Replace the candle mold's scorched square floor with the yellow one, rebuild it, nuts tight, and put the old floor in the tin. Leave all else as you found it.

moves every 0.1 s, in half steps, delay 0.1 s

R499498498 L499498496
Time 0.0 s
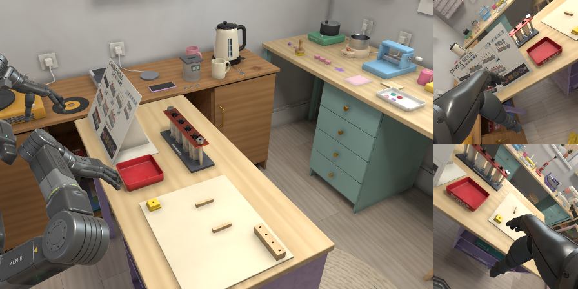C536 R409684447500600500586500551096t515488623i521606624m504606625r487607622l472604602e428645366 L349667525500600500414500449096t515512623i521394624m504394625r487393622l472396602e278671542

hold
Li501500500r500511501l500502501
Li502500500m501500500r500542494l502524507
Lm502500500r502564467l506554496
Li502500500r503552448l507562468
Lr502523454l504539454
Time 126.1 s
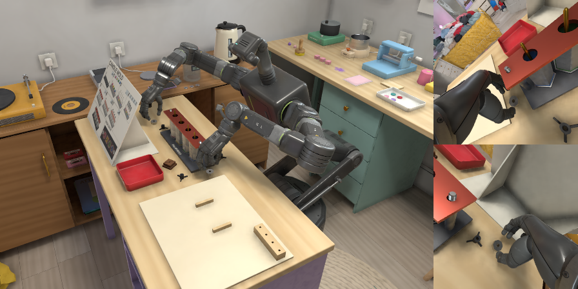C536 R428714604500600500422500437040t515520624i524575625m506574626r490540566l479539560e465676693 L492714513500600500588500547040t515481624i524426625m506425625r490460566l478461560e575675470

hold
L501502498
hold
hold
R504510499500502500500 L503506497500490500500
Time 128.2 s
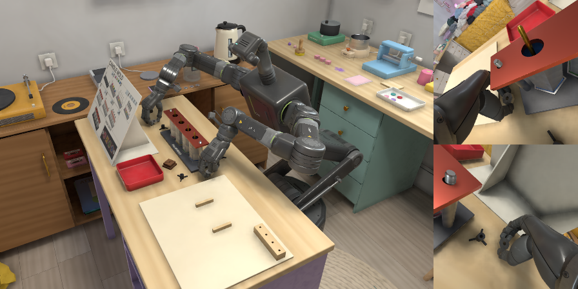C536 R428722604500600500419500441022t515527624i524564626m506565625r490540562l479539556e465679693 L491722513500600500575500566023t515472624i524434625m506434624r490460561l479460555e568677471

R507460494r500500497l500500498 L502462499500498500500i499507499l500500498e478470510
R511448493 L501448502500494500500t502490498r500499497l500499498e469464514
R517440485500494500500r500501497l500500498 L497432503500488500500t502489497i499507498l500499498e458452521
R527428476500480500500 L494410508500480500500
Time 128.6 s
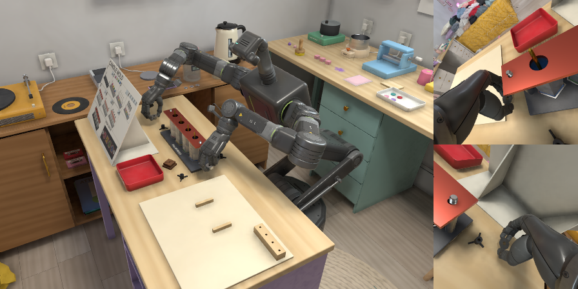C536 R429711602500600500420500440022t515527624i524564626m506565625r491540559l479539553e465675692 L491711513500600500572500570022t515471624i524434626m506435625r491459557l479459552e567670473

R539420467500470500500 L492396510500476500500r499499499l500499499e446428539
R548416461502466499500r499501499l500501499 L493394512500474500500e453412550
R552408453501462502500 L488410516500464500500e448406561
R555408450500460500500 L485444523500448500500r500499499e439408574
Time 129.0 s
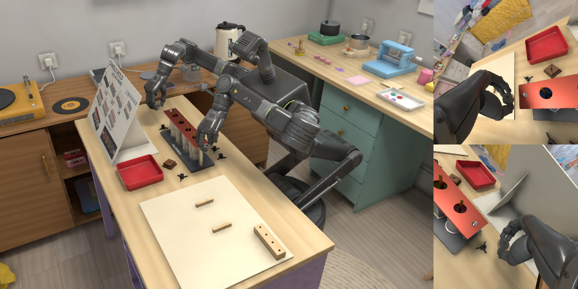C536 R438693595500600500437500423022t515527624i524564626m506565625r490541557l479540552e463667686 L489689516500600500556500583022t515471624i524434626m506435625r490458557l478458552e561655480

R555428450500460500500r500501499l500501499 L482476525500440500500e433416584
R557462450500458500500e495488481 L480492526500436500500e432428586
R549494458500466500500t501512497i499494498r500502499 L481502522500442500500t502488497i498509498m500504499r500499500l500500499e434446579
R532518473500482500500l500501500 L488508518498456501500t502486496i498509497m500505498e448460568
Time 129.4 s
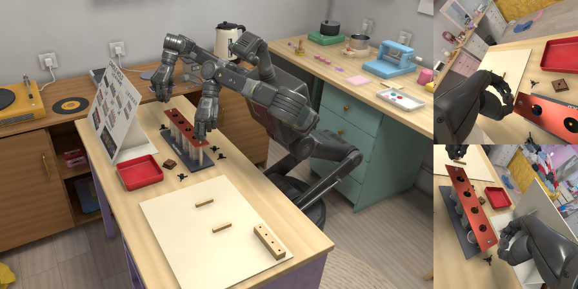C536 R448683586500600500458500409022t515527624i524564626m506565625r490542556l478541551e462662679 L485686521500600500520500598022t515471624i524434626m506435625r490458556l478458551e554644491

R517530487t501513497m500493498 L494516510498472501500t502485496i498510497m500506498e461476549
R507532496t501511497m500494498 L497520505t502487496i499509497m500505498e471490532
R504524499498500499500 L501520502t502490497i499507498m500503499
L502512499
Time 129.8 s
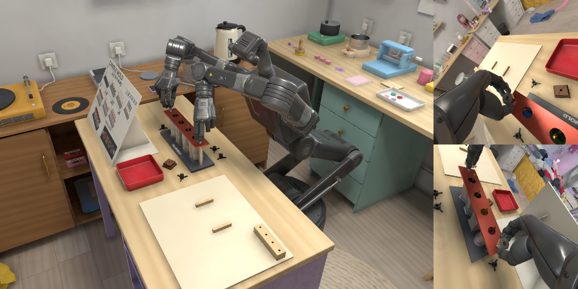C536 R451690583500600500463500407022t516527624i524564625m506564625r490543556l478542551e461664678 L483690523500600499503501600022t515471624i524434625m506435625r490457556l478458551e548639499

hold
R504500499 L504502499502500501500
hold
R501502498
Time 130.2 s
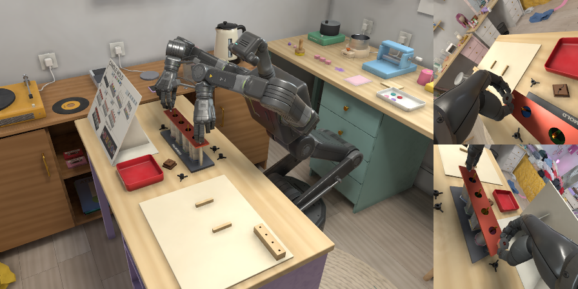C536 R451690583500600499463500407022t516527624i524564625m506564625r490543556l478542551e461664678 L483690524500600500503500600022t515472624i524434625m506435625r490457556l478458551e548640498

R501504498 L504502499
R503506497 L506504500
R503508497 L506506500
R503510497 L504508499
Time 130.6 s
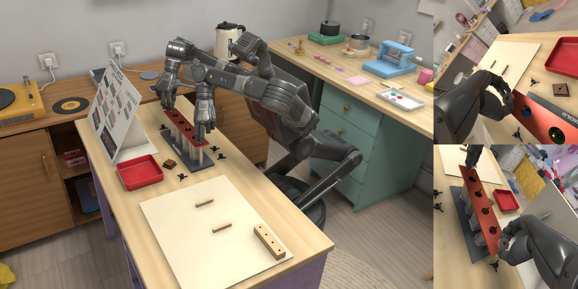C536 R451691583500600500463500407022t516527624i524564625m506564625r490543556l478542551e461665678 L483690524500600500503500600022t515472624i524434625m506435625r490457556l478458551e548640498

R502510499 L502510499
R502510499502504501500 L502512499500504500500
R504508499502524499500 L504508499500524500500
R504504499500548500500 L504504499500550500500t501489498i499509498
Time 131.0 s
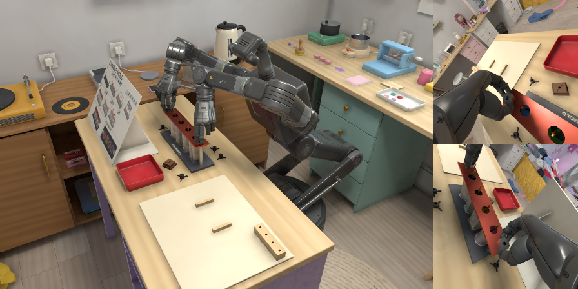C536 R450692583500600500460500408022t515527624i524563625m506564625r490543556l478542551e460665678 L483692524500600500506500600022t516471624i524434625m506435625r490457556l478458551e548640498

R504504499500572500500t502513497e513472501 L504502499500572500500t501488497m500504499e526510474
R504504499502586499500t502515496i499494498m500493497 L504502499500586500500t500486496i499511497m500505498
R504504499502594499500t502516496i499493498m500492497 L504502499500592500500t500485496i498511497
R503504497502592501500m500491497 L502502499500592500500t500486496m500506498e540536456
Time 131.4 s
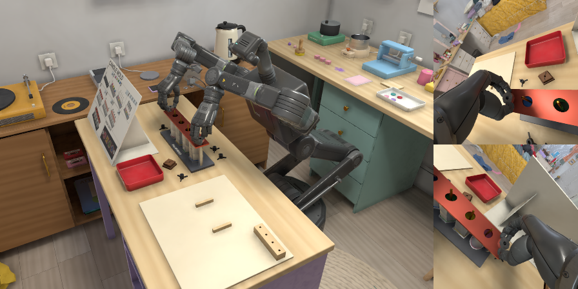C536 R451692583501600500420500441021t515528624i524564625m506565625r490543556l478542551e462658674 L483692524500600500555500583021t516470624i525433626m506435625r490457556l478458551e556644490

R504504499501582502500t503515496 L502502499502582501500
R504502499501568502500i498493498 L504502499502566501500
R504504499500540500500 L504502499501538502500
L502502501500514500500
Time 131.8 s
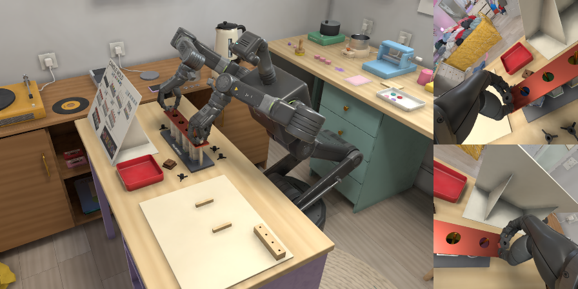C536 R451692583499600500400499491021t515528624i524564625m506565625r490543556l478542551e463649661 L483692524500600500591500542021t515470624i524434625m506435625r490457556l478458551e567655479

L502502501
hold
R504502499502500499500
hold
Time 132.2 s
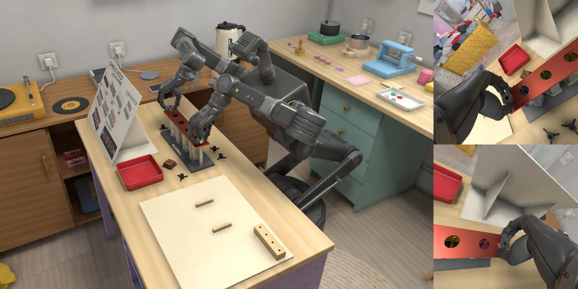C536 R451692583500600499400500492021t515528624i524564625m506565625r490543556l478542551e463649661 L483692524500600500591500541021t514470624i524434625m506435625r490457556l478458551e567655479

hold
R504504499t501508498i499496499m500495499 Lt501493498i499506498m500503499
Rt499500500i500499500m500499500 Lt499500500i500501500m500501500
Rt500499500i500501500m500501500 Lt500501500i500499500m500499500
Rt500498500i500502500m500502500 Lt500501500i500498500m500498500
Rt500498500i500502500m500502500 Lt500502500i500498500m500498500
Rt500497500i500503500m500502500 Lt500503500i500497500m500497500
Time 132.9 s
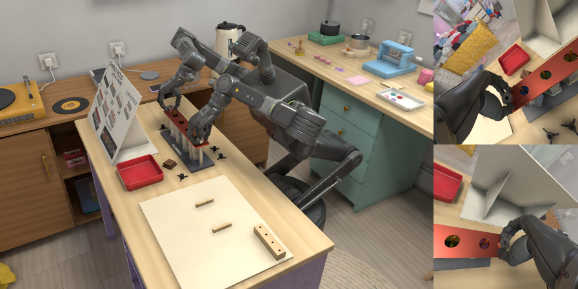C536 R451693583500600500400500492026t515526624i524566625m506567626r490543556l478542551e463649660 L483692524500600500591500541025t514472624i524432626m506433625r490457556l478458551e567655479

Rt500495500i500507500m500507499r500498503l501498502 Lt501506500i500495500m500493500r500502503l500501503
Rm500506499r500499503l500499503 Lt501506500m501493500r500503504
Rm500504500r500498507l501498506 Lm501496500r500502506l501502506
Rr500500504l500499504 Lm501500500r500500504l501501503
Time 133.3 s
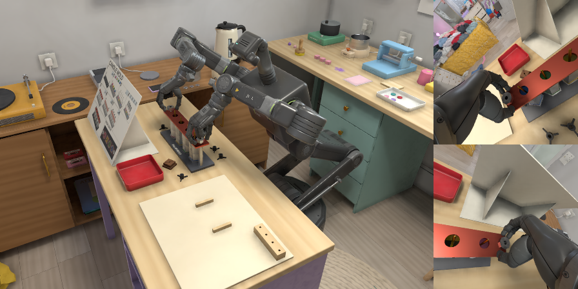C536 R451693583500600500400500492036t515522624i524573625m506573625r490542559l478541553e463649660 L483692524500600500591500541037t515478624i524427626m506426625r490459559l478459553e567655479

R501498498r500499502 Lm500501500r500500503
R502496499r500500502l500500502 L501498496r500500502l500500502
R502496499 L501496496r500500502
Rr500500502 Lr500500502
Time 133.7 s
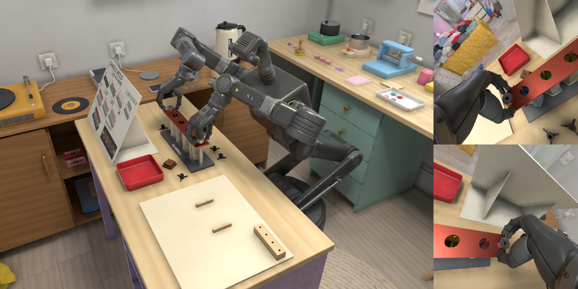C536 R451692583500600500400500492038t515521624i524573625m506574625r490541563l478540557e463648660 L483692524500600500591500541038t515479624i524426626m506426625r490460563l478461557e567655479

Rr500500502l501500501 Lr500500502l500500502
hold
hold
R489500507r500499501l500499501e503506534 L486502502l501500501
R478500510e500512537 L475502500
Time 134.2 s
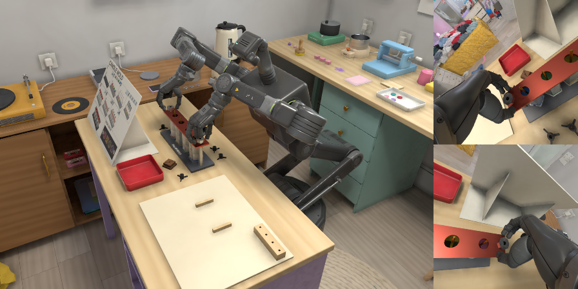C536 R450692584500600500400500492038t515521624i524573625m506574625r490541565l479539559e464648661 L482692524500600500591500541038t515479624i524426626m506426625r490460566l478461559e566654479

R484500494 L486502487
R494502470t500501500 L504502470t501498500
R490502461t500504500 L504504460
R477500467t502506500 L489504459t499494500
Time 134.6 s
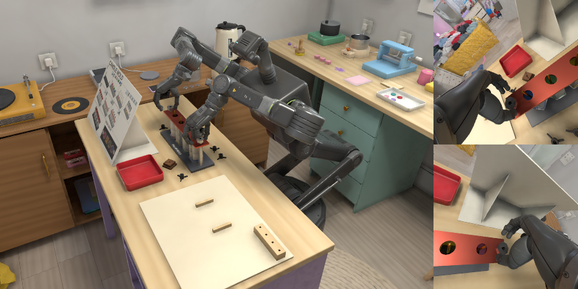C536 R447692581500600500400500492044t513515624i524573625m506574625r490540566l478539560e463648658 L481692520500600500591500541044t516485625i524426626m506426625r490460566l479461560e567656478

R464500489t502508500 L469502475t499492500e467490515
R457502511t501509500 L457500495t500491500e454482522
R469502531t499509499 L463500518t502491500e447478528
R488500542t495507499 L478500535
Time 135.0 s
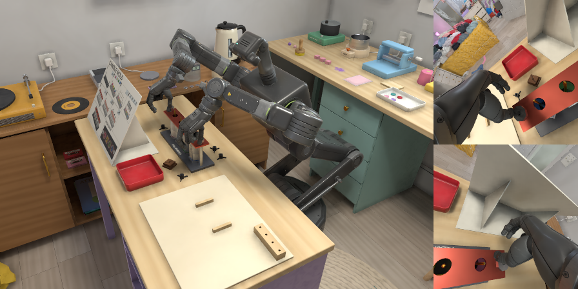C536 R440692580500600500400500492038t520521625i524573625m506574625r490540566l478539560e462650658 L474692516501600501591499542038t511479625i524426626m506426625r490460566l479461560e564656479

R517500539t494502499 L505500542t505498500
R538500527t494498500 L527500538t504502500
R545500505t498496501 L540500518t501505500
R540502485t500492501 L540502496t500506500
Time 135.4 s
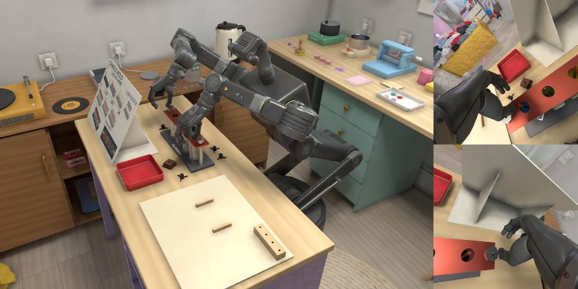C536 R443692587500600500400500492032t513527623i524573625m506574625r490540566l478539560e463651665 L475692525500600500591500541032t517473624i524426626m506426625r490460566l479461560e560653482

R526502466t502493501e501494489 L533504475t497508500
R511500456t504493501 L523504463t495507500
R493500456t507497501 L507504455t492504500
R475502467t507502500 L489504459t492499500
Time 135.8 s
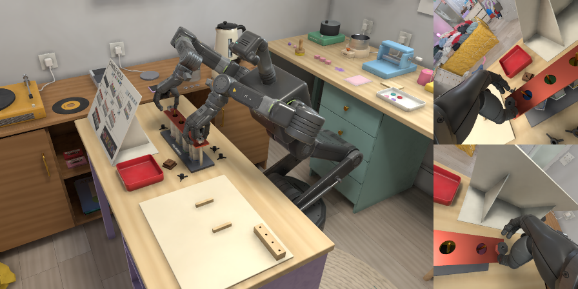C536 R448692582500600500400500492043t511515625i524573625m506574625r490540566l478539560e463648660 L481692521500600500591500542043t519485624i524426626m506426625r490460566l479461560e566655479

R462504489t506505500 L469504477t495496500
R459502511t503505500 L458502497t499496500e452482523
R471500530t500505500 L463500518t502496500
R490500542t496504499 L480500534t505496500
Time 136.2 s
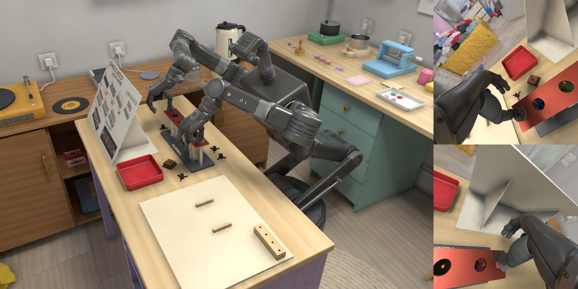C536 R440692581500600500400500492038t523520625i524573625m506574625r490540566l478539560e462650659 L473692517501600500591499542040t508481624i524426626m506426625r490460566l479461560e562655480

R517500541t493502499 L505500542t508498500
R539500531t491498500 L525500541t509502501
R548502508t492493501 L541502522t506506501
R543502484t495490502 L545502498t503508501
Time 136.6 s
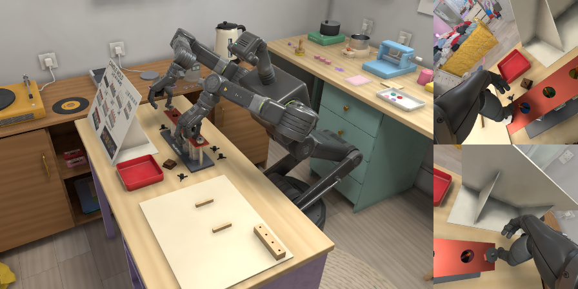C536 R444692588500600500400500493031t513527623i524573625m506574625r490540566l478539560e463650665 L476692525500600500591500541035t517477624i524426626m506426625r490460566l479461560e561654481

R528502466t499490501e501494489 L535502474t499504501
R513502455t502492501 L521504461
R493502458t506496501 L504504460t495500500
R477502469t507501501 L488504462t493497499e489496505
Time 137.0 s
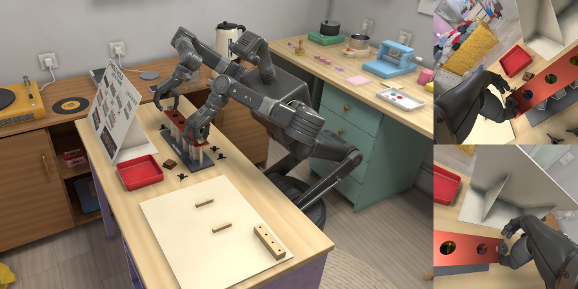C536 R447692580500600500400500492045t509513624i524573625m506574625r490540566l478539560e463648658 L481692520500600500591500542044t519486625i524426626m506426625r490460566l479461560e567656478

R464502489t507505500 L469504477t494494499e469488514
R459502509t505508500 L457502495t497492499
R469502531t502510499 L463502518t500493499
R488500542t497510499 L478500535t504494500
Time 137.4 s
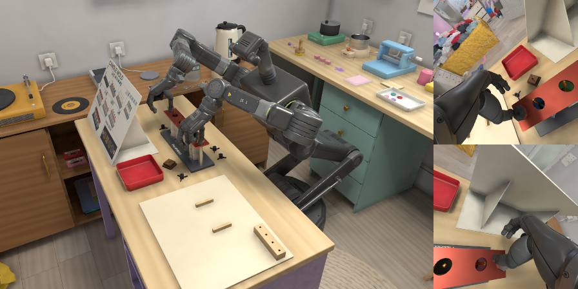C536 R440692579500600500400500492044t522515625i524573625m506574625r490540566l478539560e462650658 L474692517501600500591499542040t509481624i524426626m506426625r490460566l479461560e564656479

R516500543t492507499 L503500543t506496500
R539500531t490500500 L525500541t507501501
R548502508t492495500 L539502523t506505501
R543502484t495492501 L543502499t503508502
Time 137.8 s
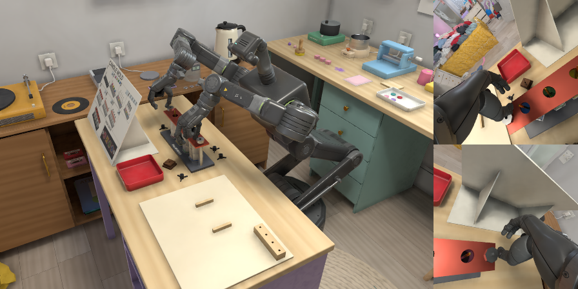C536 R443692587500600500400500493029t515529623i524573625m506574625r490540566l478539560e463651665 L474692525500600500591500541030t516471623i524426626m506426625r490460566l479461560e560654481

R528502466t499490501 L537504476t500509501
R518502460t502491502 L528504466t497509501e515498496
R519502476t507495501 L524504481t493506500
R523500500t509500501 L520502507t492501500
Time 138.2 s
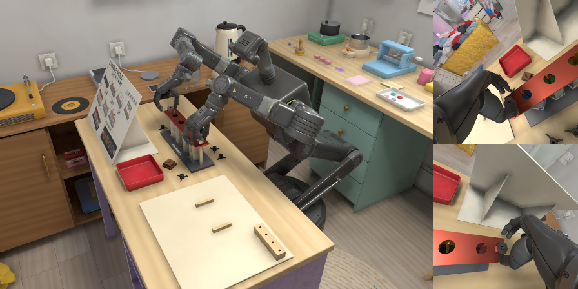C536 R449693582500600500400500492042t511517624i524573625m506574625r490540566l478539560e463649659 L482692521500600500591500542042t519483625i524426626m506426625r490460566l479461560e567655479

R518500512t505502500 L513502517t495499500
Rt502503500 Lt499497500
Rt500503500
hold
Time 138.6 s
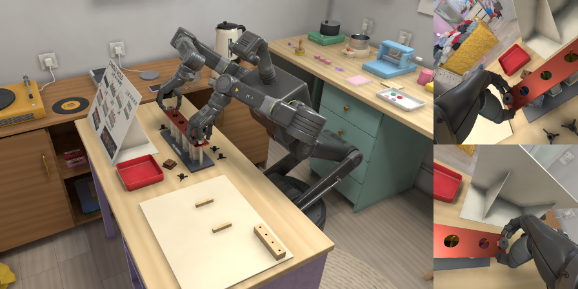C536 R451693584500600500400500492040t515519624i524573625m506574625r490540566l478539560e463649661 L483692524500600500591500541040t514482625i524426626m506426625r490460566l479461560e567654479

hold
hold
R489500507e500510533 L488500503
R478500512e500514537 L476500502
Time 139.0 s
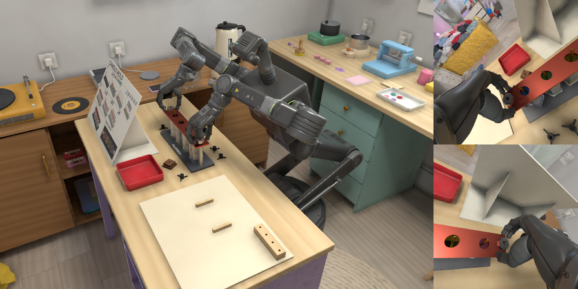C536 R450692584500600500400500492038t515520624i524573625m506574625r490540566l478539560e463648661 L482692524500600500591500541039t515480625i524426626m506426625r490460566l479461560e566654479

R484502494e497510519 L486502487
R494502470 L504502470
R492500461 L504502460t500496500
R477502467t503506500 L489504459t498494499
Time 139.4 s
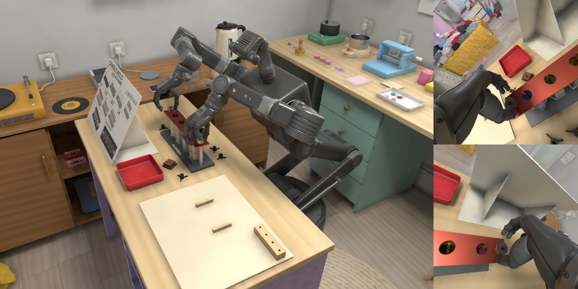C536 R447692581500600500400500492044t513515625i524573625m506574625r490540566l478539560e463648658 L481692520500600500591500541044t517485625i524426626m506426625r490460566l479461560e567656478

R462504487t503508499 L471504475t498492499
R457504509t502509499 L457502493t499491499
R469502531t499509499 L461502518t502491499
R490500542t496507499 L478500535
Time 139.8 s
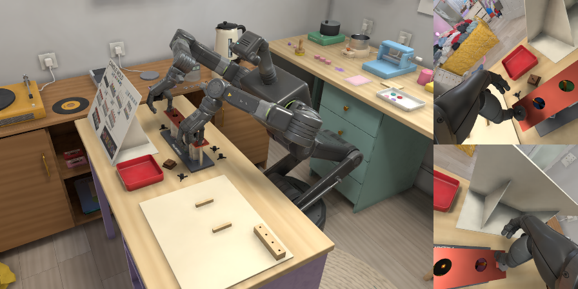C536 R440693580500600500400500492038t520521624i524573625m506574625r490540566l478539560e462650658 L474692517500600501591499542038t511479624i524426626m506426625r490460566l479461560e564656479

R519500541t494502500 L505500542t505498500e471474524
R538500527 L526500537t503501500
R545498505t497496500 L540502518t501504501
R539500483t499492501e506492507 L541502498t500507501
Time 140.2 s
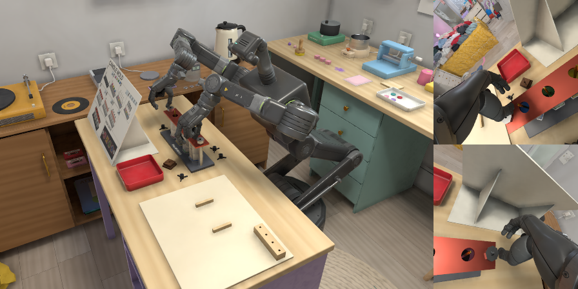C536 R443693588500600500400500492030t514529623i524573625m506574625r490540566l478539560e463651665 L475692525500600500591500541031t517472623i524426626m506426625r490460566l479461560e560653482

R526502466t501491501e501494489 L533502475t498507501
R514502457t504492501 L523504461t495507501
R493502456t507496501 L507504455t493504500
R476502465t509500501 L489504459t493499500
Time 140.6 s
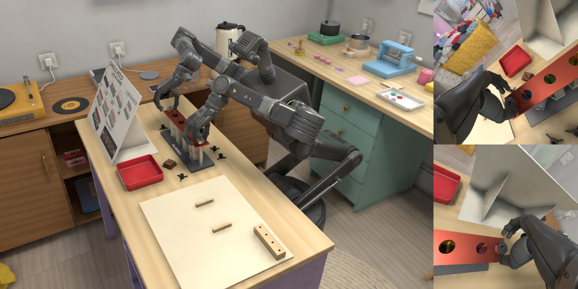C536 R447692581500600500400500492044t511514624i524573625m506574625r490540566l478539560e463648658 L481692520500600500591500542044t517485625i524426626m506426625r490460566l479461560e567656478

R459502484t507504500 L467504476t495496499
R452502505t504506500 L458502497t498496499
R465500532t501506500 L464500520t500495500
R490500550t499504500 L481500536t503496500
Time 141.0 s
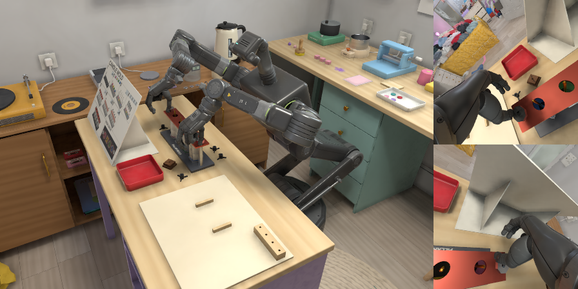C536 R439693579500600500400500492040t519518625i524573625m506574625r490540566l478539560e462650657 L474693517501600500591499542041t509482624i524426626m506426625r490460566l479461560e564656479

R522500550t497503500 L503500549t507498501e462472529
R545500538t496499500 L522500552t508502501
R558498509t497498500 L546502531t507506501
R558500483t498498500 L557504504t503505501
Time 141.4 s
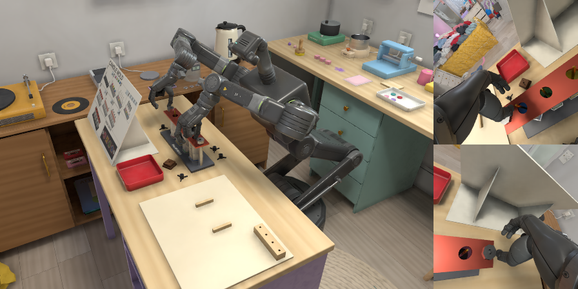C536 R445693589500600500400500492036t516522624i524573625m506574625r490540566l478539560e463651667 L476692527500600500591500541036t515477624i524426626m506426625r490460566l479461560e560653482

R539502467t499498500e504490491 L547504481t500502500
R520502468500496500500 L531502477500496500500
R508502481500476500500 L515500486500474500500
R503502495499452498500 L505500497500448500500t499500500e455456541
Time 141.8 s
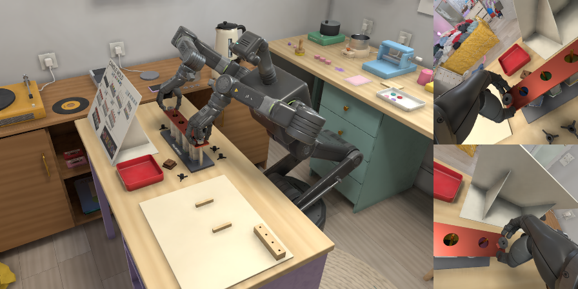C536 R451693583499600500401499489038t515521624i524573625m506574625r490540566l478539560e464648662 L483693523500600500590500544038t516479624i524426626m506426625r490460566l479461560e566655479

R501500502499430498500 L501500502500422500500
R502500501500414500500 L502502501499406498500e422440572
R503500497500408500500 L504502499499400498500
R503500497500408500500e496562565 L503502497500398500500
